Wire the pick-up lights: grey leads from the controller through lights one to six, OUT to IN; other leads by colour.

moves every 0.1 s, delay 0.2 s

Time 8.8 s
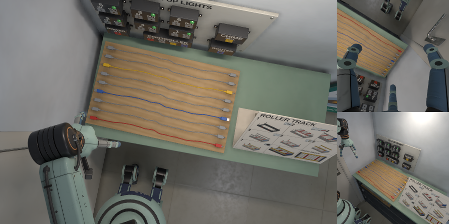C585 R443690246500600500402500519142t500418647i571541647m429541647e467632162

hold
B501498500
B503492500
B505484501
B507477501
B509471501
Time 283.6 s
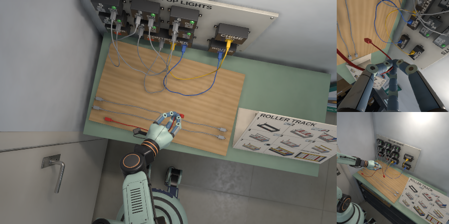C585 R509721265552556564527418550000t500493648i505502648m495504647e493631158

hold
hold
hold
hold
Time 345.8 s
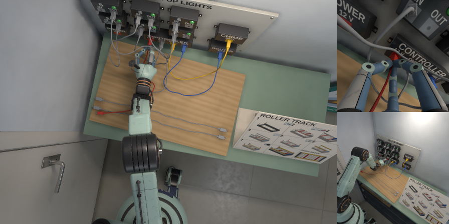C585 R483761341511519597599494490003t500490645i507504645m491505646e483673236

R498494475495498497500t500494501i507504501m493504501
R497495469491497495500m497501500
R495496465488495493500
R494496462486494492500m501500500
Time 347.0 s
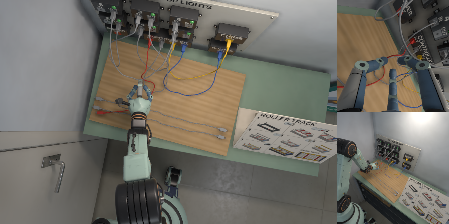C585 R474758299498550587590464523026t500479647i518511646m482511646e484647210

R487504485499482498500
R488505487499481500500
R487505488499481500500
R486505489500481500500
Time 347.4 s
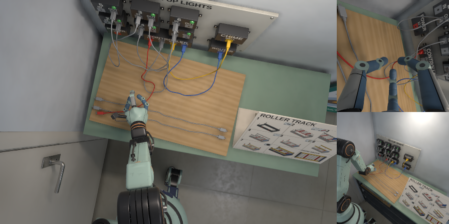C585 R467760288482554582578457545026t500479647i519510646m482511646e486644206

R485505490500481501500
R484506491500481500500
R484506491500481500500
R484506491500481500500
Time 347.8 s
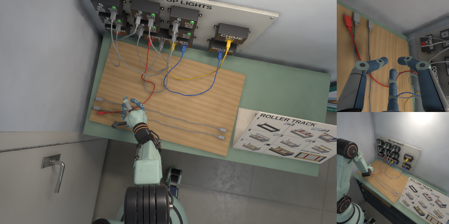C585 R460762283460555573563458566026t500479647i519510646m482511646e489645208

R484506491500481500500
R483505492500481500500
R483506492500481500500
R484507492500481500500
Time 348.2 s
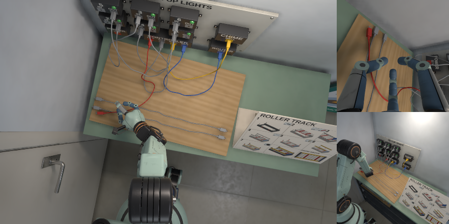C585 R452765278439555557539457582026t500479647i519510646m482511646e491648211

R484507493499481500500
R484508494499481500500
R484509495500481500500
R484510497500481500500
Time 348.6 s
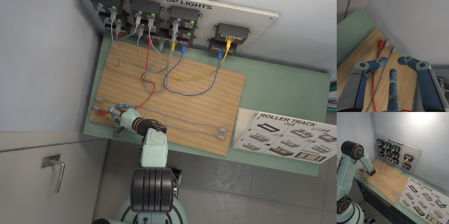C585 R444767274425555537514458590026t500479647i519510646m482511646e492651216

R486511498500482500500
R488511499500483501500
R490510500500485500500
R492508501500489500500
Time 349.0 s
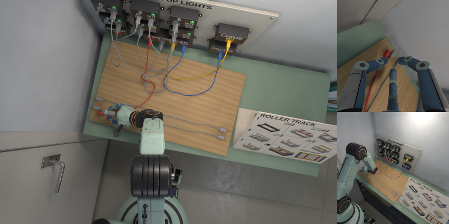C585 R438772271418555515489458590026t500479647i519510646m482511646e491658223

R493506501500492500500
R496504501500495500500
hold
hold
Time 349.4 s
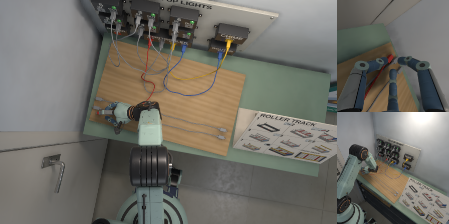C585 R434775271416555502475458587026t500479647i519510646m482511646e489663229

hold
R491503500
R482507501
R484509501500499500500
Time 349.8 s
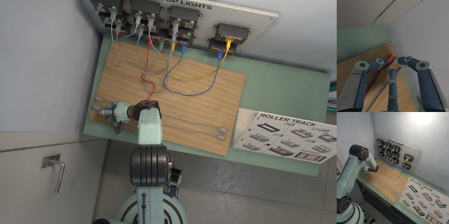C585 R434776271416555501474458587026t500479647i519510646m482511646e489664230

R490509500
R496506497
R499503495
R500502493
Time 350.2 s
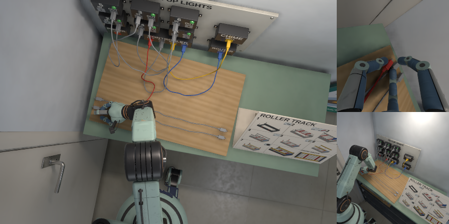C585 R428779271416555501473458587026t500479647i519510646m482511646e486667232

R500502493
R500503496
R500504498
R499505500m499498500
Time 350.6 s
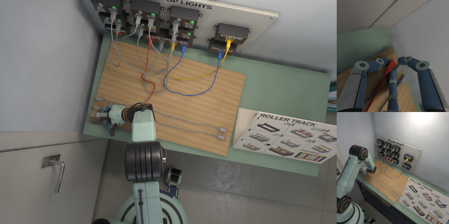C585 R428780269416555501473458587026t500479647i519510646m482511646e486667232

R499504501
Rm498496500
hold
Rm498496500
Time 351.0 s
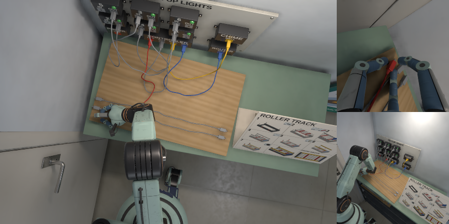C585 R428782269416555501473458587026t500479647i519510646m483512646e485668233

hold
hold
hold
Rt500505500i495498500m503496500
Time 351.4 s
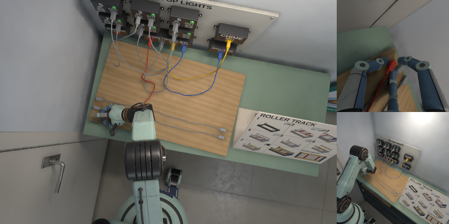C585 R428782269416555501473458587026t500479647i519510646m482511646e486668233

Ri491495500m503497500
Rt500505500i494497500m504497500
R500501500t500505500i496497500m504497500
Rt500505500i497498500m504496500
Rm504496500
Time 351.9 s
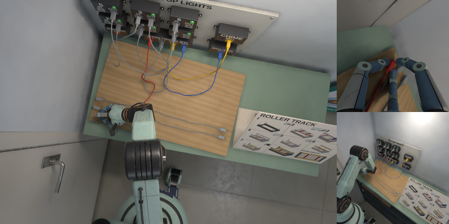C585 R428782269416555501473458587016t500484647i513507647m485510647e486668233

Rt500507497i492495496m508494496
Rt500514493i484491491m517489490
R499500500t500515492i483491489m519488488
R499500501500498500500t500512494i490495494m515489491
